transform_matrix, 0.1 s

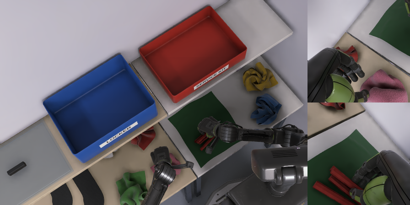R 410 -5 35, 1 -1 -100, 97 24 1, 8, tips 15 35 125, 21 58 125, 4 58 125, -13 55 121, -28 55 110. L 395 220 111, 0 0 -100, -94 34 0, 23, tips 15 -28 124, 21 -66 126, 4 -66 125, -12 -66 122, -27 -68 110. Base. Camera -57 371 1932, 36 -13 -92, -55 -83 -10
right matrix: -0.236 0.972 0.008 0.410 0.972 0.236 -0.009 -0.005 -0.010 0.006 -1.000 0.035; gripper: 0.008; thumb: 0.015 0.035 0.125; index: 0.021 0.058 0.125; middle: 0.004 0.058 0.125; ring: -0.013 0.055 0.121; little: -0.028 0.055 0.110
left matrix: -0.343 -0.939 0.003 0.395 -0.939 0.343 0.001 0.220 -0.002 -0.002 -1.000 0.111; gripper: 0.023; thumb: 0.015 -0.028 0.124; index: 0.021 -0.066 0.126; middle: 0.004 -0.066 0.125; ring: -0.012 -0.066 0.122; little: -0.027 -0.068 0.110
base: 0.000 0.000 0.000

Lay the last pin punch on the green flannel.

right matrix: -0.235 0.972 0.009 0.410 0.972 0.236 -0.009 -0.005 -0.010 0.006 -1.000 0.033; gripper: 0.000; thumb: 0.015 0.050 0.120; index: 0.021 0.050 0.123; middle: 0.004 0.052 0.123
left matrix: -0.341 -0.940 0.003 0.395 -0.940 0.341 0.002 0.219 -0.003 -0.002 -1.000 0.111; gripper: 0.024; thumb: 0.015 -0.027 0.124; index: 0.021 -0.067 0.126; ring: -0.012 -0.067 0.122
